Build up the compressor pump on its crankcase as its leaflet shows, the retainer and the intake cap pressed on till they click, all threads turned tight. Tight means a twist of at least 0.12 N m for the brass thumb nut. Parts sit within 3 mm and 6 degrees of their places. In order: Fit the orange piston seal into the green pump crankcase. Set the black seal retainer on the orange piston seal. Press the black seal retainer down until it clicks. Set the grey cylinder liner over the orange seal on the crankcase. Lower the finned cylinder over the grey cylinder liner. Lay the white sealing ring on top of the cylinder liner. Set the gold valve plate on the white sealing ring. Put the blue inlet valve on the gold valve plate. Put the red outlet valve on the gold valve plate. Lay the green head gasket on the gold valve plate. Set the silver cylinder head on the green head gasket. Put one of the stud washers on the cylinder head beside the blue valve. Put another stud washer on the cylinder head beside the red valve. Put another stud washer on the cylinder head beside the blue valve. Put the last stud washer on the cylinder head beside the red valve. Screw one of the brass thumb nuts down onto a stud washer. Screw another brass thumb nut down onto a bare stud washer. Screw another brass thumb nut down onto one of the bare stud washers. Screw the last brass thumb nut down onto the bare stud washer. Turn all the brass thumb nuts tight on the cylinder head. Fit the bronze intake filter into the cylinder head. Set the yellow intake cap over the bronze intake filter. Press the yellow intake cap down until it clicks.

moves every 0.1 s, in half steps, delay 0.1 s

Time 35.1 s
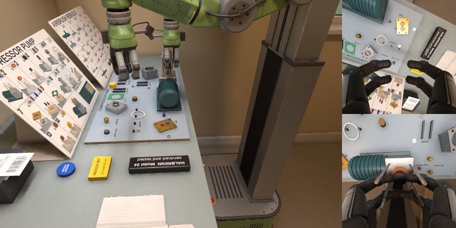C533 R500585468500600500495500600022t518483630i518521630m482506631r482494631e562529513 L467567400499600500539501408030t518523631i518477630m482477630r482523630e541525411

Rt500503499i500495499m500495498r500505498
R502498501t500499500i500500501m500501500r500499500
R502490501t500499500i500501500
R502482501t500498499i500501499m500502499r500498499
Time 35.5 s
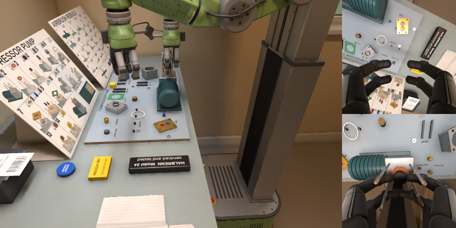C533 R500585468500600500495500600025t518482631i518523631m482507631r482493631e562529514 L467567400500600500539501408030t518523631i518477630m482477630r482523630e541525411

R502480501t500498500i500502499m500502500r500498500
R502480501t500495500i500505500m500507500r500493500
Rt500493500i500508500m500515500r500485500
R502494501t500496500i500506500
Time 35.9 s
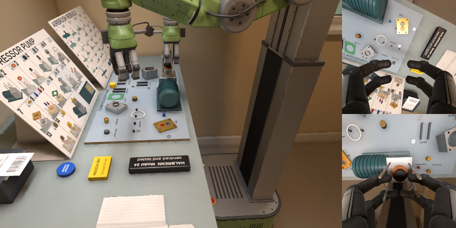C533 R500581468500600500495500600034t518477630i518527630m482513631r482487631e562527513 L467567400499600500539501408030t518523631i518477630m482477630r482523630e541525411

Rt500500501i500502500
Rt500502500i500498500
Rt500508500m500496500r500504500
Rt500508500i500495500
